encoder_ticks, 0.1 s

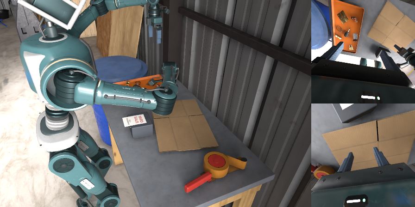R joints 75 21 -86 85 77 -88 79, 486 -61 930, 0 0 -100, 26 97 0, 60. L joints 117 37 -105 73 110 -98 34, 539 247 1180, 0 0 -100, 0 -100 0, 110. Torso joints 453. Base. Camera 57 -945 1609, 31 77 -56, 92 -38 -1
2906,2287,1070,3015,2921,1051,2944,60,3379,2466,849,2875,3300,938,2439,110,453,0,0,2048

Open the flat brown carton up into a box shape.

2875,2279,1057,2993,2895,1081,2935,60,3378,2465,849,2873,3300,937,2438,110,453,0,0,2048
